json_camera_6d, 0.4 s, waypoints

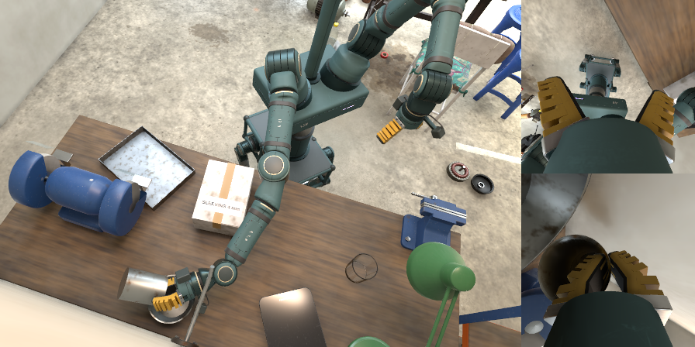R -284 345 933, -92 32 -24, 36 41 -84, 1. L 402 -120 1005, -9 46 88, -88 38 -29, 87. Camera 1124, 9 -46 -88
{"right": {"position": [-0.284, 0.345, 0.933], "rotation": [0.172, 0.857, 0.487, 0.360, 0.405, -0.840], "gripper": 0.001}, "left": {"position": [0.402, -0.120, 1.005], "rotation": [0.468, 0.800, -0.375, -0.879, 0.379, -0.288], "gripper": 0.087}}

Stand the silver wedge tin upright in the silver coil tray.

{"right": {"position": [-0.263, 0.293, 0.887], "rotation": [0.519, 0.803, 0.294, 0.064, 0.306, -0.950], "gripper": 0.000}, "left": {"position": [0.402, -0.120, 1.005], "rotation": [0.468, 0.800, -0.375, -0.879, 0.379, -0.288], "gripper": 0.087}}
